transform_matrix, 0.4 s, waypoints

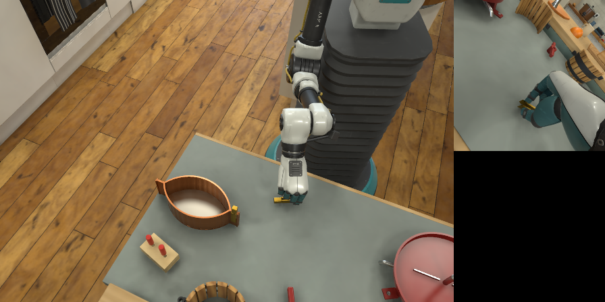R 529 -261 25, 6 1 -100, 100 4 6, 1, tips 15 35 124, 16 57 125, 7 45 63, -10 43 56, -22 42 50. Base. Camera 1031 -434 940, -58 -2 -81, -4 100 0
matrix: -0.044 0.997 0.058 0.529 0.999 0.043 0.008 -0.261 0.005 0.059 -0.998 0.025; gripper: 0.001; thumb: 0.015 0.035 0.124; index: 0.016 0.057 0.125; middle: 0.007 0.045 0.063; ring: -0.010 0.043 0.056; little: -0.022 0.042 0.050
base: 0.000 0.000 0.000

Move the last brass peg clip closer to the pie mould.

matrix: -0.040 0.997 0.058 0.529 0.999 0.040 0.000 -0.262 -0.002 0.058 -0.998 0.018; thumb: 0.016 0.049 0.120; index: 0.018 0.044 0.120; ring: -0.010 0.044 0.055
